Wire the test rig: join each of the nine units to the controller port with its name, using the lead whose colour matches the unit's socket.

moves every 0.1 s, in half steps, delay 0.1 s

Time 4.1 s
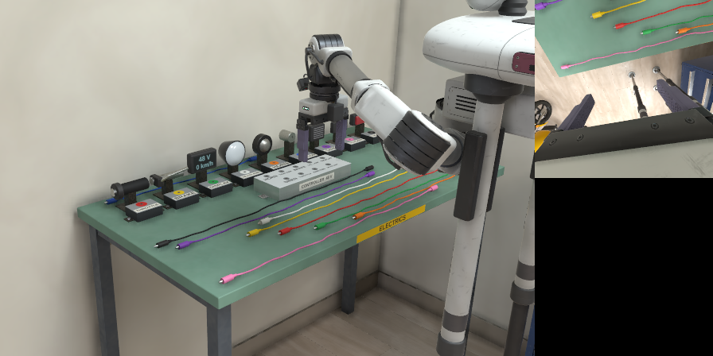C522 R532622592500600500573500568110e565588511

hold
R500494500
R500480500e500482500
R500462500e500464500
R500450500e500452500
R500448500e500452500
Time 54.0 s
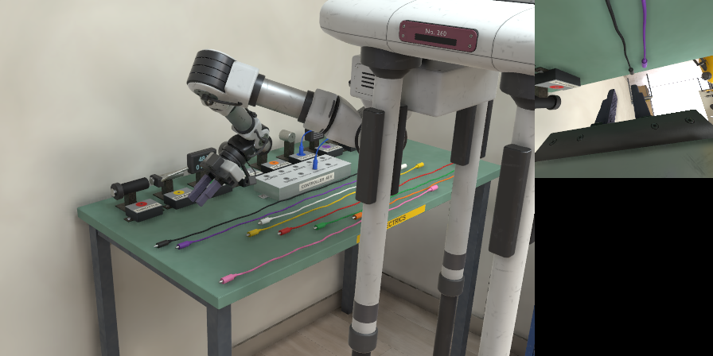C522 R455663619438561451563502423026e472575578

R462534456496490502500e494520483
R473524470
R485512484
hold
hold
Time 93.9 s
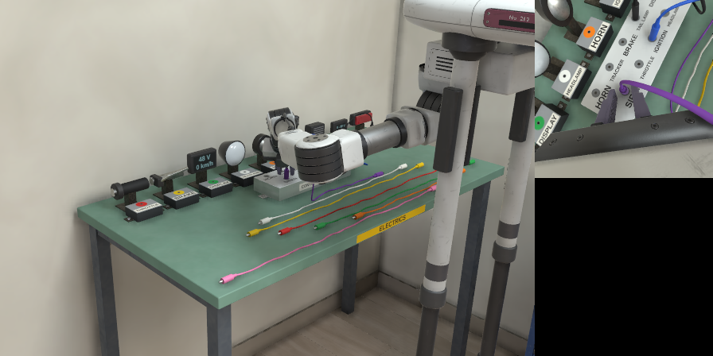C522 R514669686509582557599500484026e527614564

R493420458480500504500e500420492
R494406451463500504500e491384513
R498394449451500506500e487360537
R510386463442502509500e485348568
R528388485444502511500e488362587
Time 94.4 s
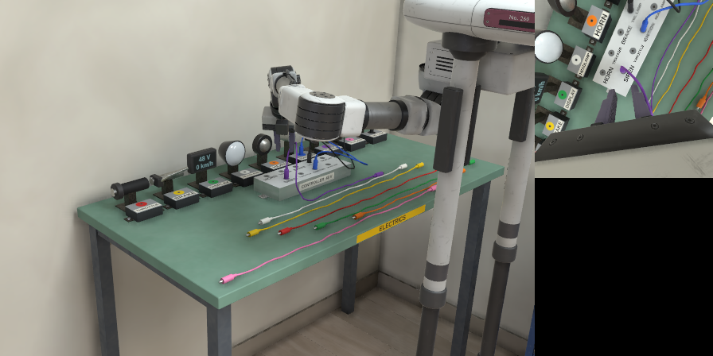C522 R513645674505595532599500485026e527592564

R556404516459498514500e483412588
R579430541479490516500e476468579
R590460556506472511500e479498552
R591482560524452501500e491494527
R590496559536440487500e497498509
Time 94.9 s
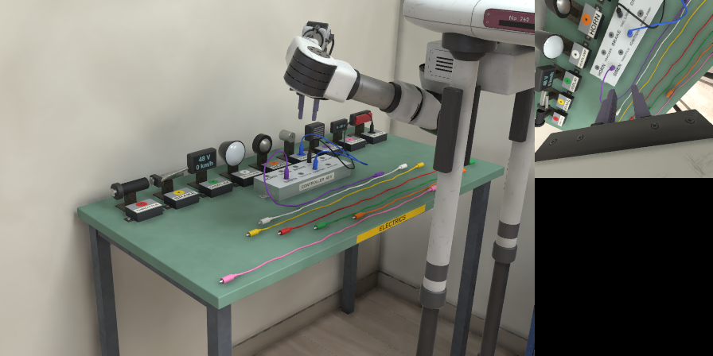C522 R530626681492599513600508497026e523573583

R588500558539438476500e496508504
R586502558536440465500e492516503
R584504556534442455500e490524505
R583506552529446448500e487532505
R578510548525448441500e485544505
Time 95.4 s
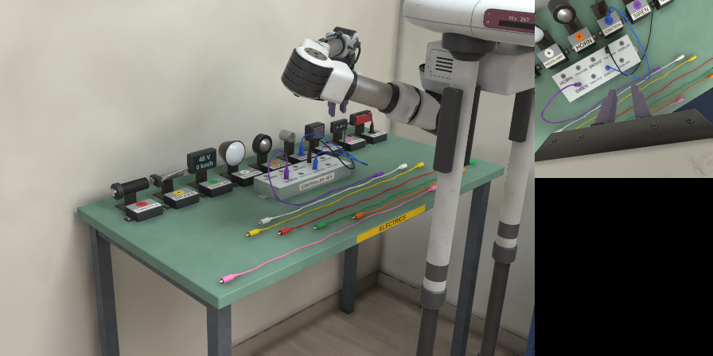C522 R552626695503592540586477546026e521574585

R574516544519452436500e483554509
R569524540512454432500e482560508
R559532533503456429500
R551540528496458428500
R542546523489458430500
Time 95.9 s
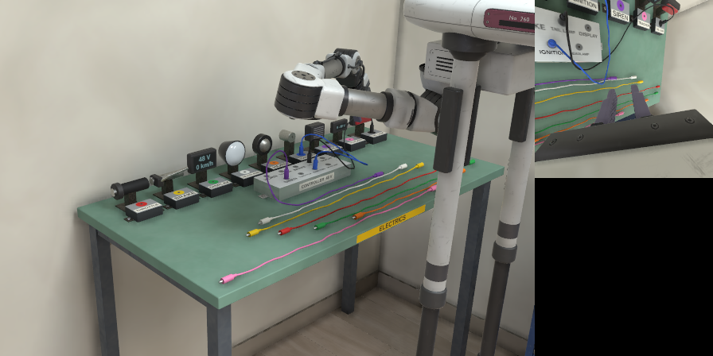C522 R568631704529579555541438567026e517587588

R535550516483458430500e494566503
R526554510479458431500e497566494
R520556508476460432500e501568490
R514558505474460434500e504564487
R509562503469462436500e507560490
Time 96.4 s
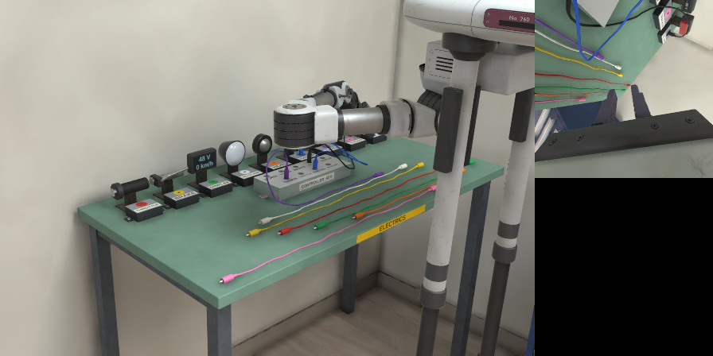C522 R577644708551562559475445579026e516604588

R506568503465464440500
R506576503464468445500
R507580501467476459500
R506578500475486474500
R504566501487494488500
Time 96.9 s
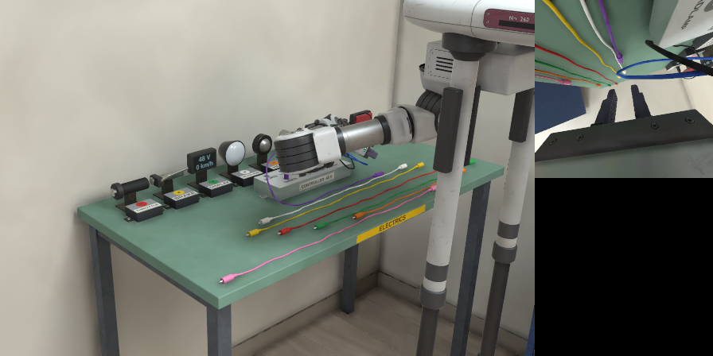C522 R578662709561552560434491575026e517619587

R501550501
R500528500
hold
hold
hold
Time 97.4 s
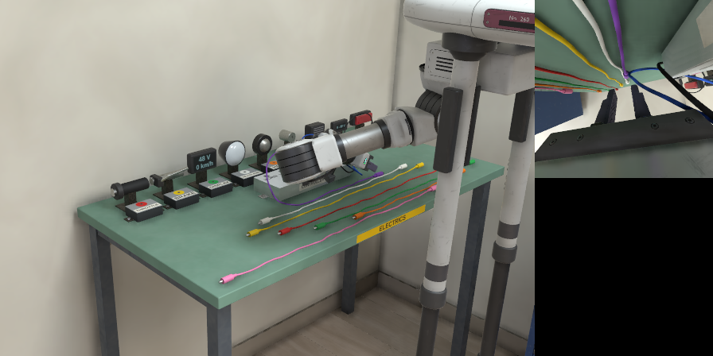C522 R579673709562552559432499573026e518625589

hold
hold
hold
R509504511493502504500
R516510521488506510500e474450563
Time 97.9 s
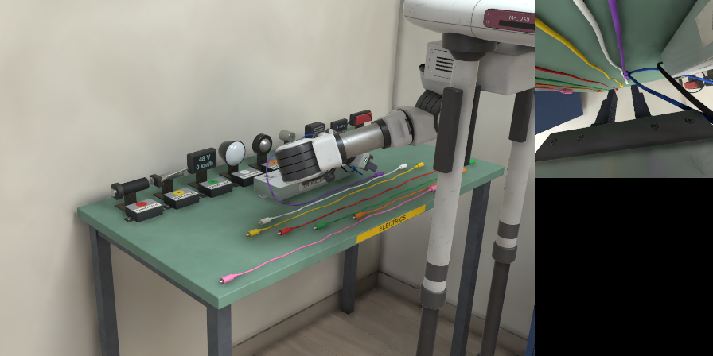C522 R579673709562552559432499573026e518625589

R522516526484510518500e471430593
R522518529482510519500e477426601
R527518533485508516500
R528522534489506512500
R524526530
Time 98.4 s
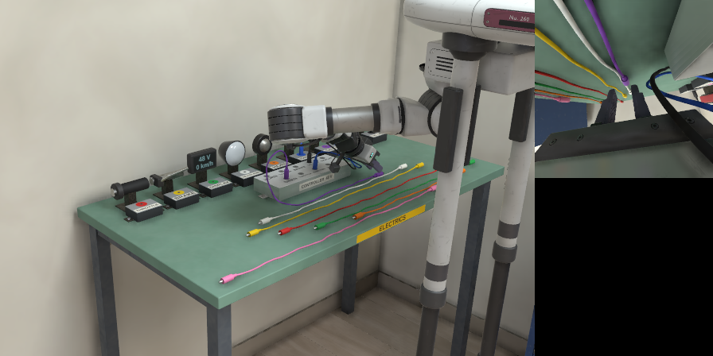C522 R585677717558567546437501578026e513610610

R518528522
R505518515
R495506512
R488500513
R488500513
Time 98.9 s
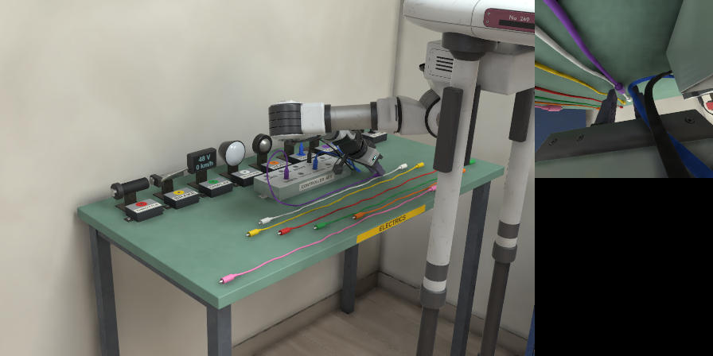C522 R587681721557569545438501579026e513611620

R489500512
R490502510
R495506506
R499510501
R500510500
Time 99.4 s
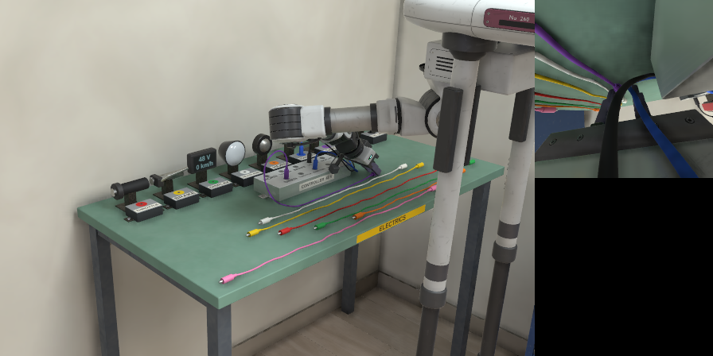C522 R585682724557569545438501579026e513613620

R500506500
R500504500
hold
R500504500497500500474
hold
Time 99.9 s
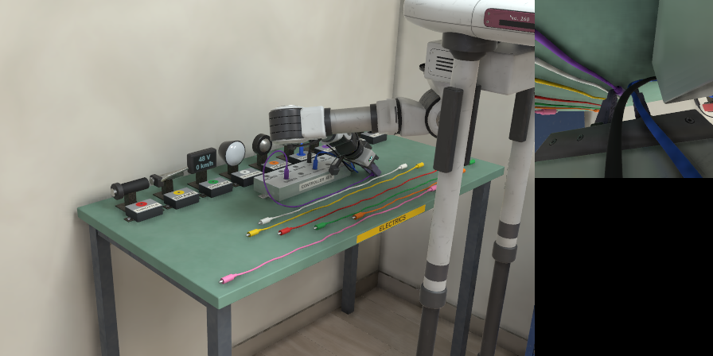C522 R585682724557568545438500579026e513614620

hold
R500504500500500500500
hold
hold
hold
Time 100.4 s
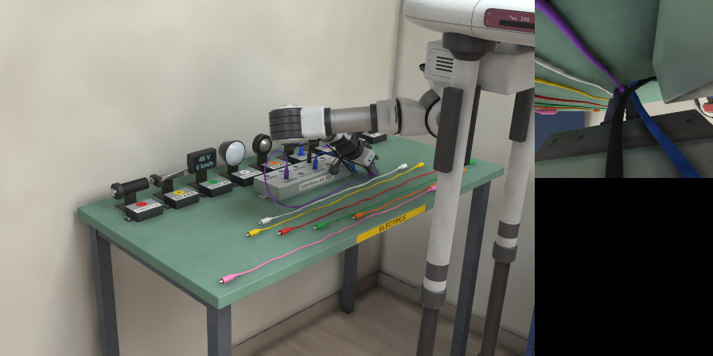C522 R585682724557569545438501579009e513614620

hold
hold
hold
R497484503e499482504
R497460503501500501500e497468500
R497432506506506508500e496450499
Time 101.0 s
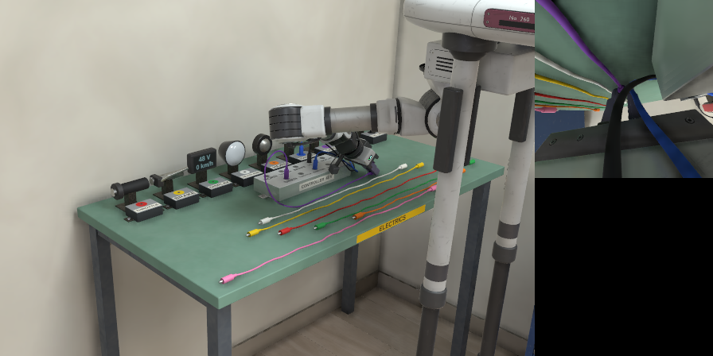C522 R585682724557569544438501578012e513613620

R495418506510514515500e497444500
R490418510509524528500
R488424516506534538500
R484432523503540547500
R478440526500542550500
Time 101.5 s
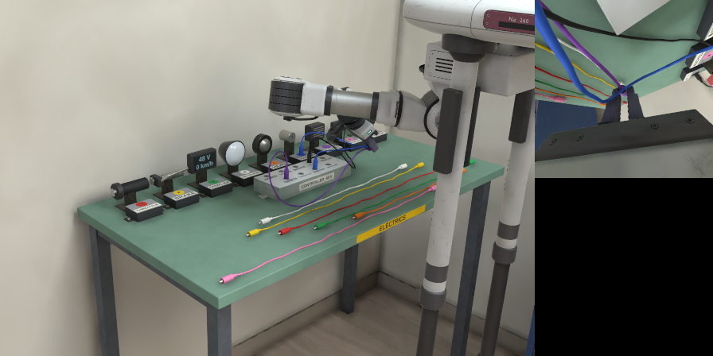C522 R583663726551576540452486587012e513597623

R474444533499540551500
R470446541499540551500e534420570
R468450549500538552500e541424571
R465454555500536552500e539448569
R461458562502534554500e536474569
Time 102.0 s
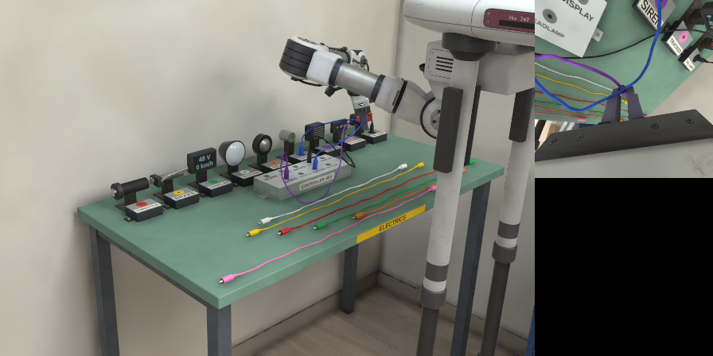C522 R576647736521594526500473596012e520577640

R454464570501530555500e535494574
R452470578503526558500e538504576
R451478582505520559500e544504576
R449488584505512562500e552494576
R448500583507504563500e554506577
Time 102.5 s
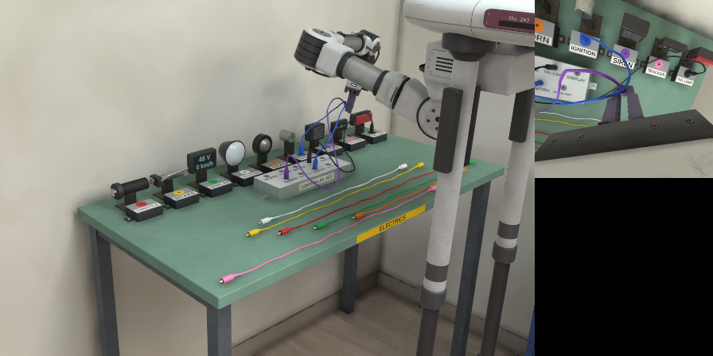C522 R566639753485595527532479593012e530575659

R449522575506494561500e557518577
R451548564505488556500
R460578542499484545500
R471600519494484533500
R480604504492488517500e531556540
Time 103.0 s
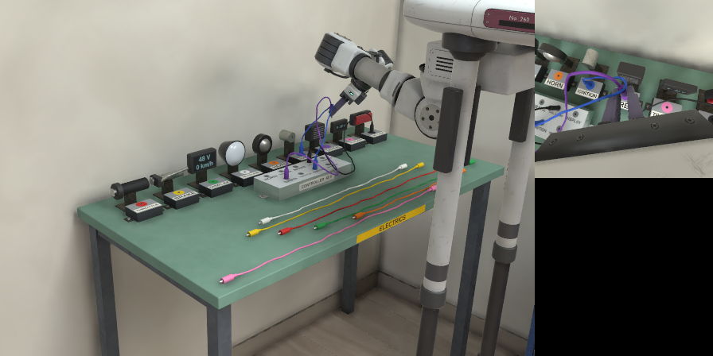C522 R553649771439575525532496594012e545580678

R489590500
R496568499
R499550499
R500528500
hold
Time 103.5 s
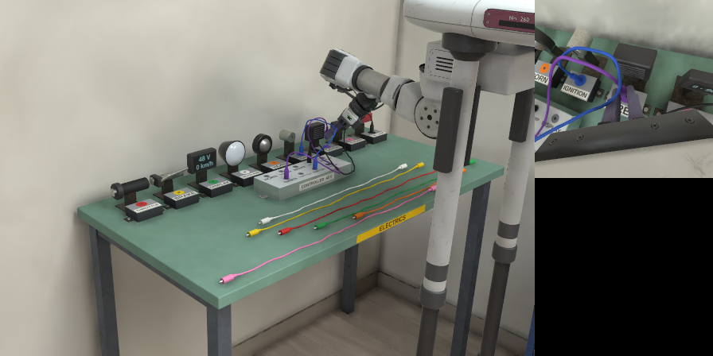C522 R551667771434572520529500596012e549592684

hold
hold
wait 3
R499508499
R499514499
R499518499
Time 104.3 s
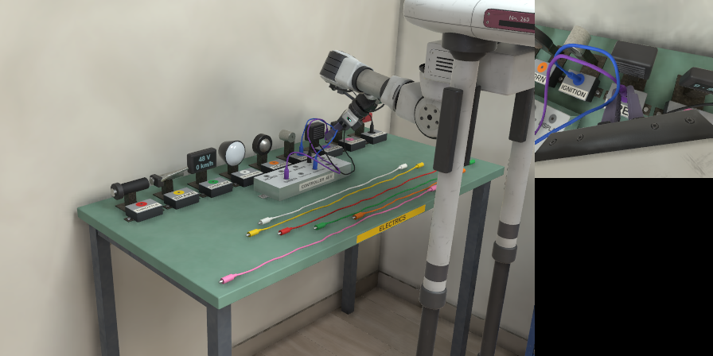C522 R551668771434572520529499596012e549593685

R500514500
R501514499e506502505
R501514499
R500518500
R500522500
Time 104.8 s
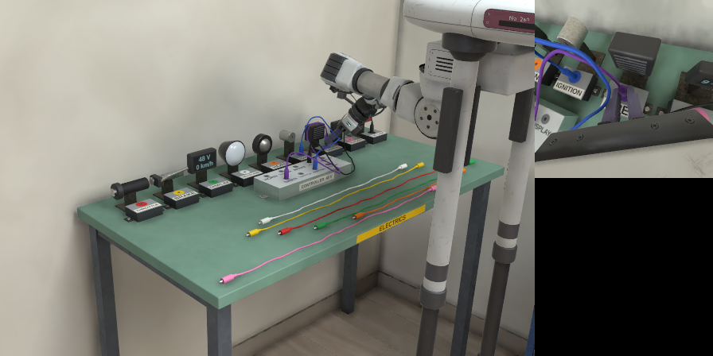C522 R551672771434572520529499596012e549595685

R501532499
R501540499
R500534497497500497500
hold
hold
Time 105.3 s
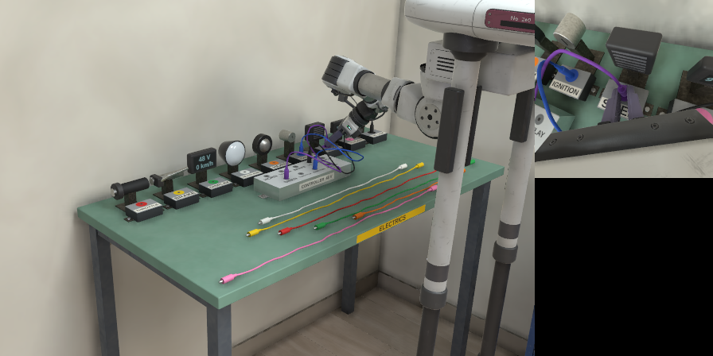C522 R551674771432571521529499596012e550597686

hold
hold
hold
hold
hold
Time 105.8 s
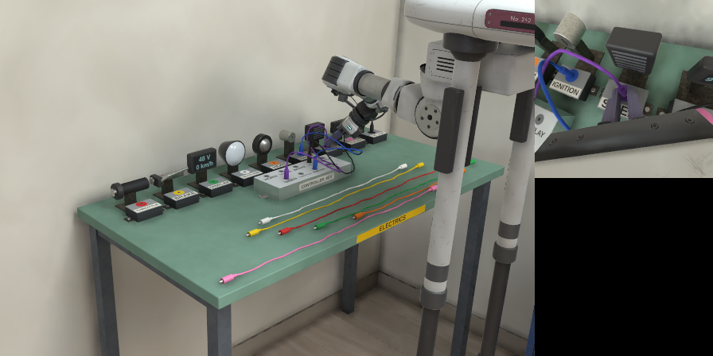C522 R551674771432571521529499596012e550597686

hold
hold
R500518497
R500504497497500494514
R500500497
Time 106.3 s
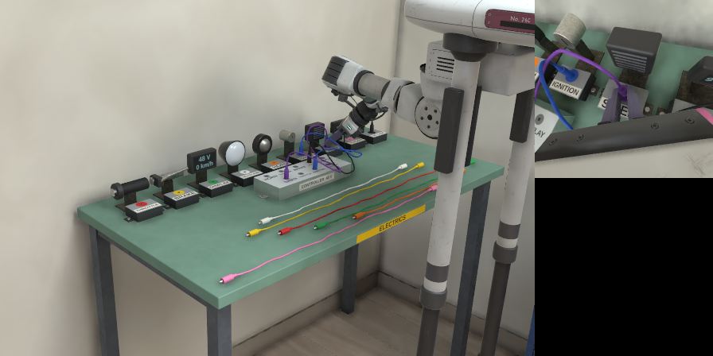C522 R551674771432571521529499596012e550597686

hold
hold
hold
R499500501
R501496501
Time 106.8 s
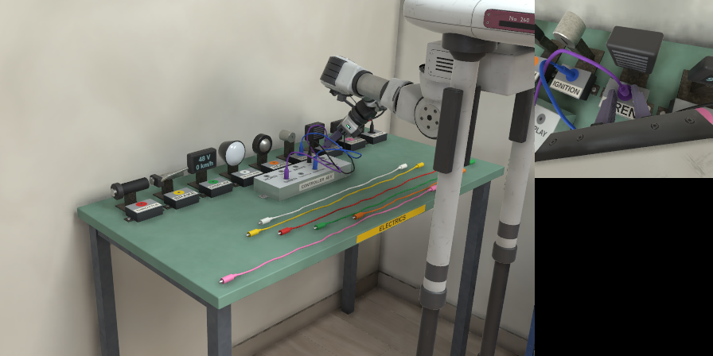C522 R551674771434572520529500596026e549597685

R511480497e503480500
R525460493500500497500e504470501
R538440489495500487500e495458490
R548428484492500473500
R555418482486500457500
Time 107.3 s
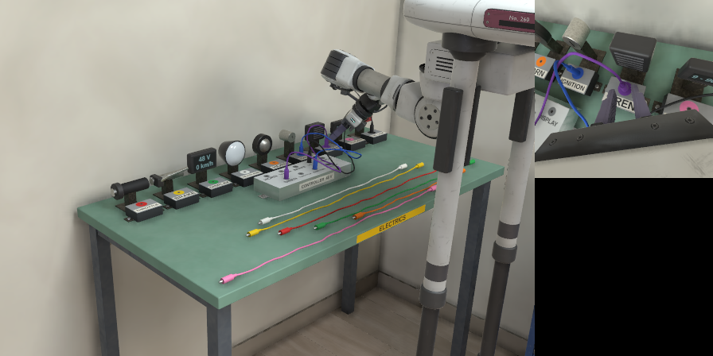C522 R555667769437575519529500596026e549592685

R560412479482500443500
R557404477479498434500e472480471
R551398471482498431500e471482470
R550398464492498432500e460488460
R554410454500494435500e447502445
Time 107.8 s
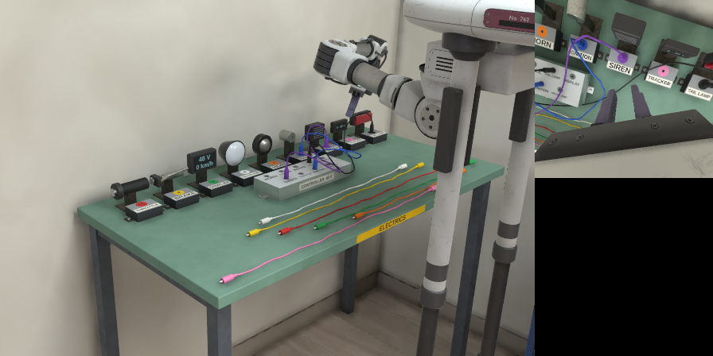C522 R568647764473596508529500596026e543585678

R560454441506478438500e434530433
R567500434506462438500e428560425
R567532437503452438500e429580418
R563542444502448436500
R555550453502444439500
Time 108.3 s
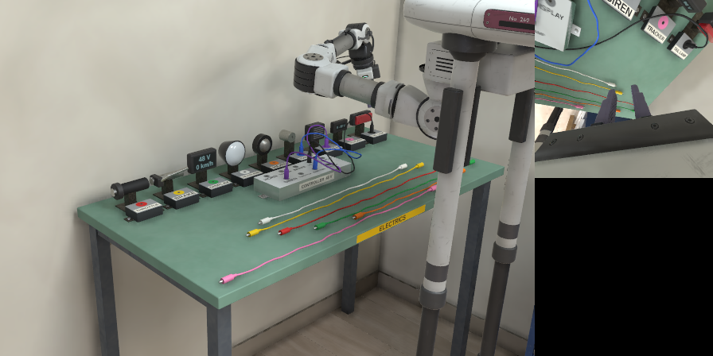C522 R584635749530595513503486599026e527593661

R545560457505442442500
R533570465508442445500e468616391
R524576471512444446500e482622382
R520584470517450450500e500630380
R521586465518458457500e518632380
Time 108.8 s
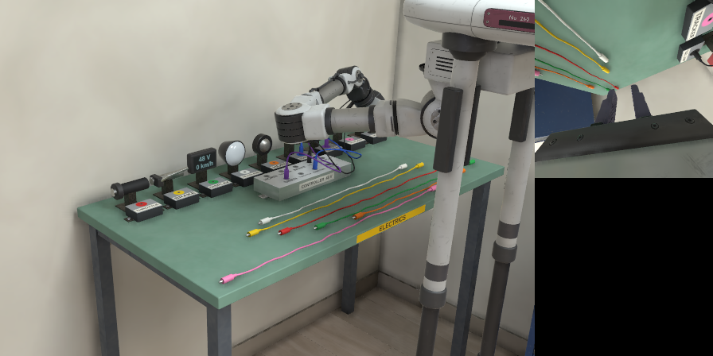C522 R594651739559570541450492586026e517621636

R527578459512474470500e525602406
R530566456504488481500e523564437
R527554462e514536461
R519540471
R509522484
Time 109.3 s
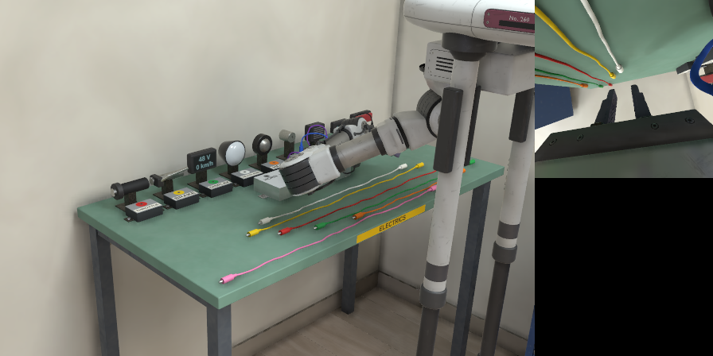C522 R601670729563551559432500573026e522643615

hold
hold
hold
hold
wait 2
R510508512
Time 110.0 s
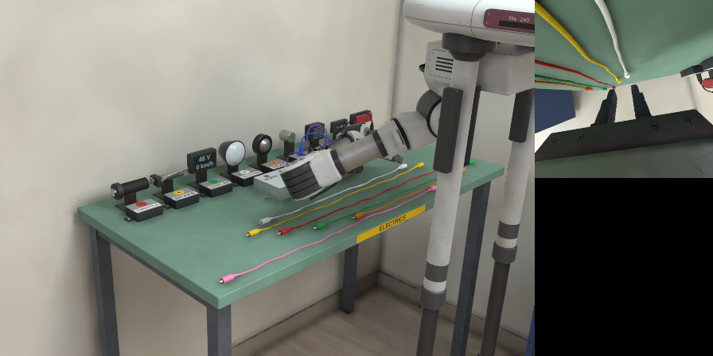C522 R602673727563551558432500573026e522645613

R519516523
R528524534499498501500
R528528537
R527530533
R519530526e514516529
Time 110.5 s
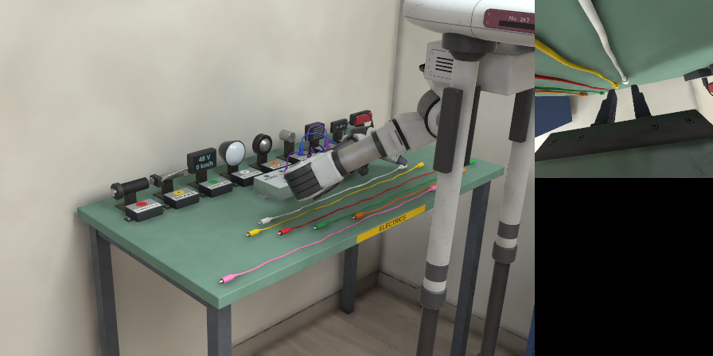C522 R607678734562552558431500573026e525648621

R513526518e511512518
R509522511e507508510
R506514503e504506504
hold
hold
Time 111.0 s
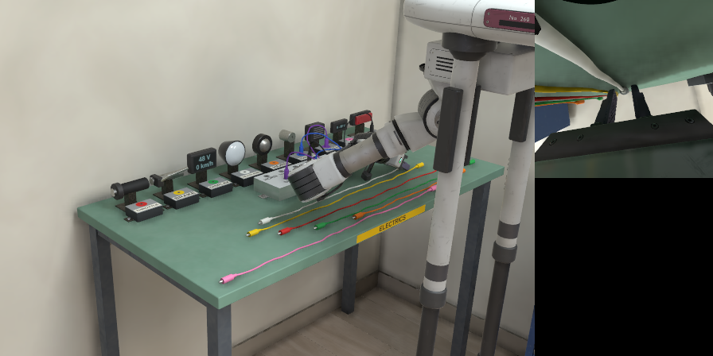C522 R610682738562552559431500573026e527651625

R500504500499500501474
hold
hold
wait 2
R499504501500500500500
hold
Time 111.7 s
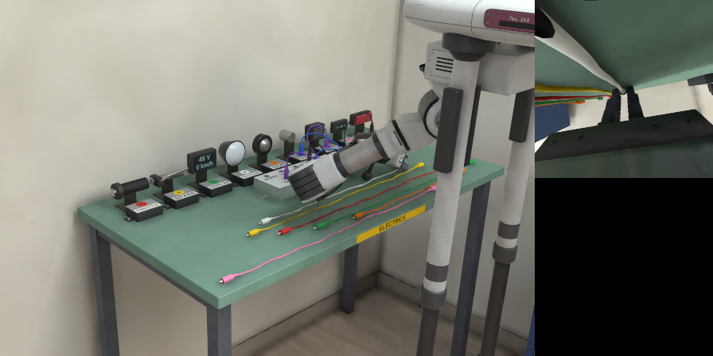C522 R610682737562552559431500573012e527651625

hold
R499482501
R496458502
R490430499507502507500e480466504
R480416495515506516500e472450501
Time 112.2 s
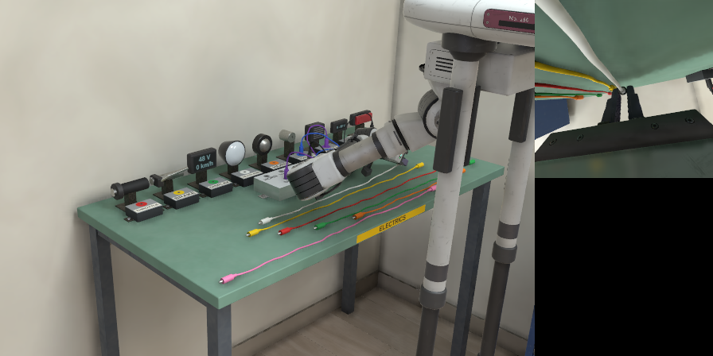C522 R610679738562552559431500573012e527650625

R470414491518512533500e463426507
R463420490517518546500e459406514
R457428490516522556500e461388521
R452434490513522559500e467380518
R446438488511522562500
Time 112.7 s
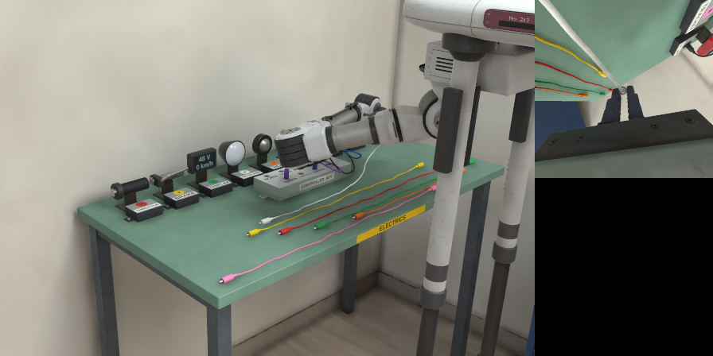C522 R601657736549563560448466579012e518631628

R441442487508522562500
R437450485505520562500
R434454483502520562500e496382496
R430462478501518564500e503386491
R428468474497516565500e510392493
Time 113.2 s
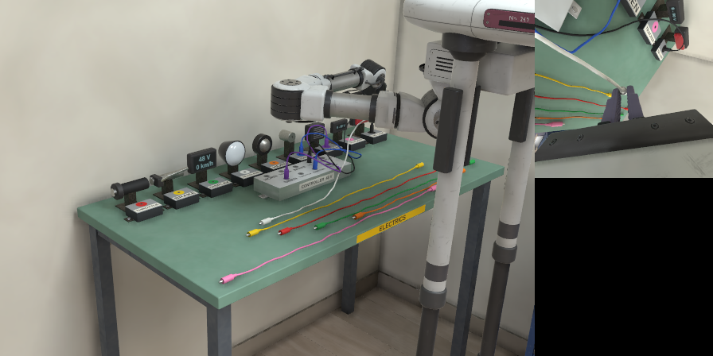C522 R585643732521579557489444582012e514601629

R425476472492514564500e517402497
R425484469487514564500e520404496
R422492466482514563500e523418502
R421498465478512562500e514458508
R419508463472510559500e505498518
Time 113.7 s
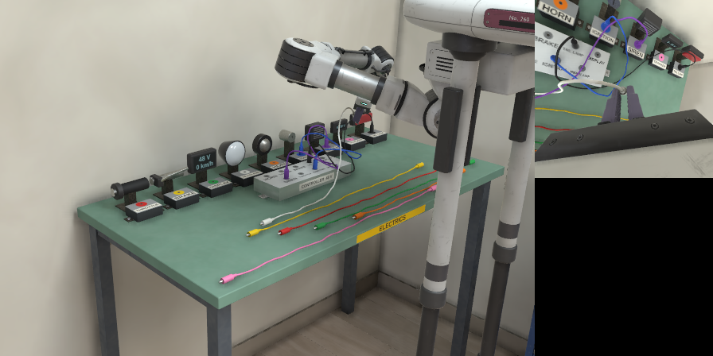C522 R566639724481585549530457585012e518576628

R419522463467506554500e507502528
R433554473460504540500e510498542
R448582482461500524500e512508555
R469594493472498509500e505528548
R483586498486496501500e500540535
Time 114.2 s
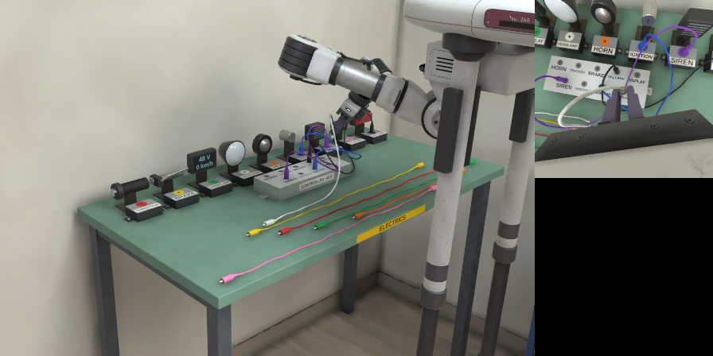C522 R549650717452584525543497590012e520575635

R496570499e497538521
R500548500
R501526501500500500500
hold
hold
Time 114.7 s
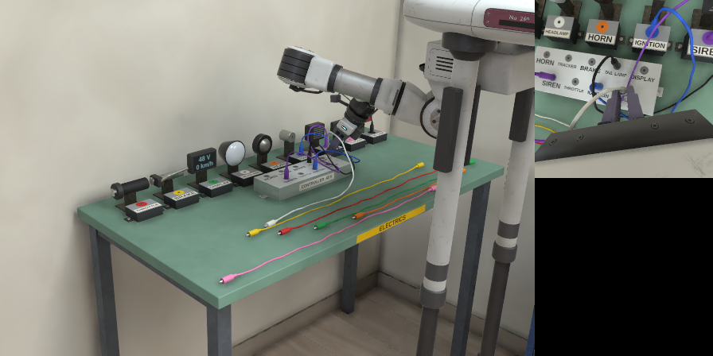C522 R548663717453585521541500591012e519583641

hold
hold
hold
hold
hold
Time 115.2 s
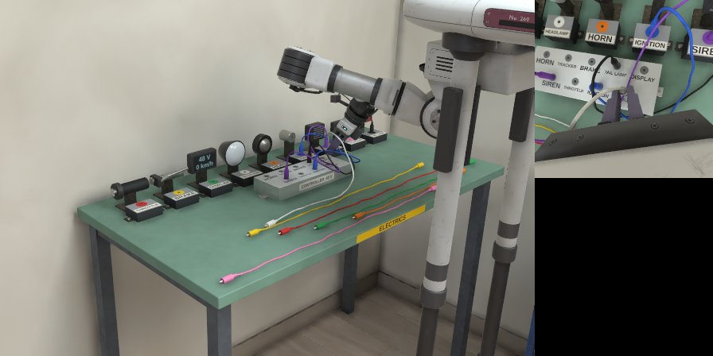C522 R548664717452585521541501591012e519583641

hold
R493500496
R487502493
R481504491
R481508491
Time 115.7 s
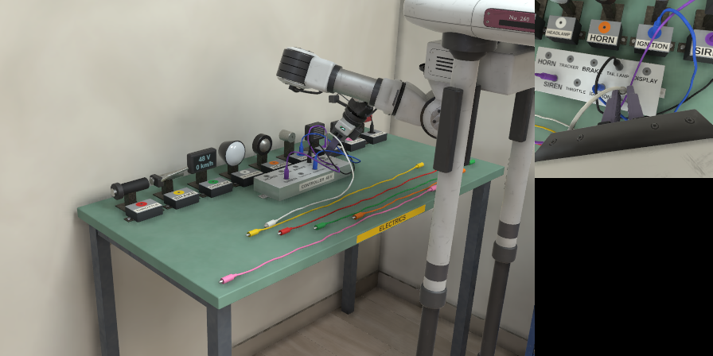C522 R546664716452585521541501591012e519583640

R486514492
R494518497
R507512504
R516506509
R523502510e508498524
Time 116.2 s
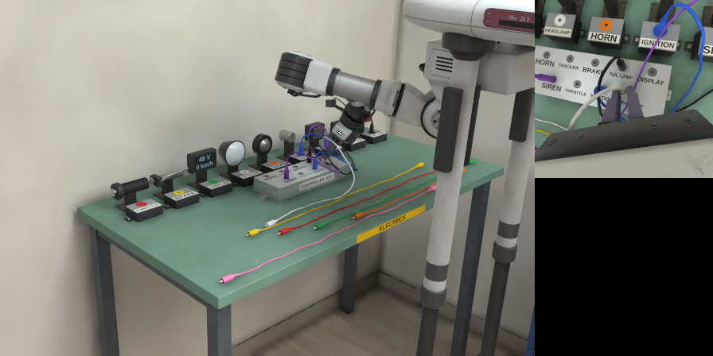C522 R545667716452585521541501591012e518585638

R527500512
R529500513
R527500515
R524500512
R520500511
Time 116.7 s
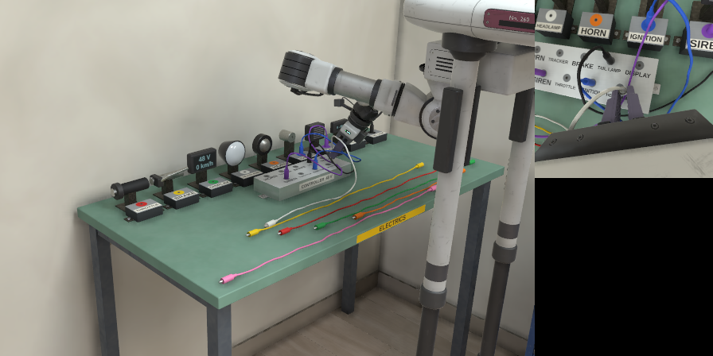C522 R551667719452585521541501591012e520586645

R507498504
R494498497
R486498492
R481498491
R480498492e495490482
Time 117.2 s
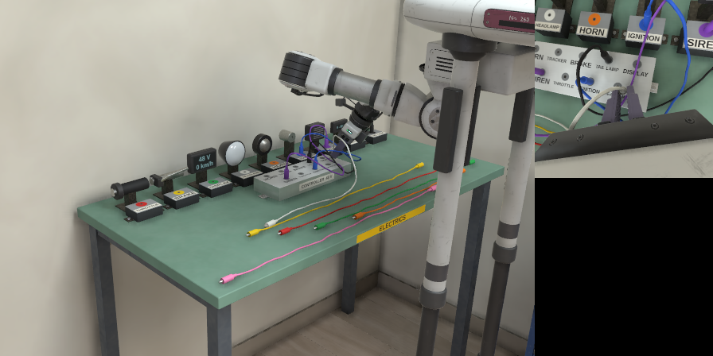C522 R551667719453585521541501591012e520586645

R483498492
R487500493
R490500493
R494500497
hold
